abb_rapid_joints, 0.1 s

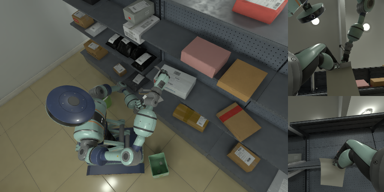R joints 115 15 -80 79 -104 16 -110, 570 182 1267, 9 92 -39, 68 23 69, 0, tips 14 41 124, 17 51 125, 6 45 62, -10 43 55. L joints 26 42 -57 121 -125 -69 100, 446 134 973, 79 5 61, 58 29 -77, 0, tips 16 -44 125, 16 -52 126, 6 -45 63, -10 -44 55. Torso joints 214. Camera 527 -483 2091, -8 52 -85, 99 -3 -10
T_ROB_R: MoveAbsJ [115.0,15.2,-80.4,79.2,-103.5,15.7,-109.9], vmax, fine, tool0;
T_ROB_R: g_MoveTo 0.0;
T_ROB_R: Set_thumb [14.5,41.4,123.7];
T_ROB_R: Set_index [16.8,51.1,124.6];
T_ROB_R: Set_middle [6.3,45.0,62.4];
T_ROB_R: Set_ring [-10.1,43.0,55.3];
T_ROB_L: MoveAbsJ [25.8,41.7,-56.9,121.4,-124.7,-69.0,100.4], vmax, fine, tool0;
T_ROB_L: g_MoveTo 0.0;
T_ROB_L: Set_thumb [15.9,-44.1,124.6];
T_ROB_L: Set_index [16.4,-52.3,125.9];
T_ROB_L: Set_middle [6.4,-44.9,62.8];
T_ROB_L: Set_ring [-10.3,-43.6,55.5];
Set_torso [213.7];

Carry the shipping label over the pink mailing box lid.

T_ROB_R: MoveAbsJ [115.6,15.0,-80.2,78.4,-101.0,16.0,-112.0], vmax, fine, tool0;
T_ROB_R: g_MoveTo 0.4;
T_ROB_R: Set_thumb [16.8,55.2,118.6];
T_ROB_R: Set_index [18.9,38.6,119.3];
T_ROB_R: Set_middle [6.3,44.9,63.1];
T_ROB_R: Set_ring [-10.1,42.6,55.7];
T_ROB_L: MoveAbsJ [26.2,41.7,-56.6,122.0,-124.0,-68.3,100.0], vmax, fine, tool0;
T_ROB_L: Set_thumb [28.9,-81.2,102.5];
T_ROB_L: Set_index [24.6,-17.1,105.8];
T_ROB_L: Set_middle [6.4,-44.4,63.4];
T_ROB_L: Set_ring [-10.3,-43.7,55.5];
Set_torso [190.5];
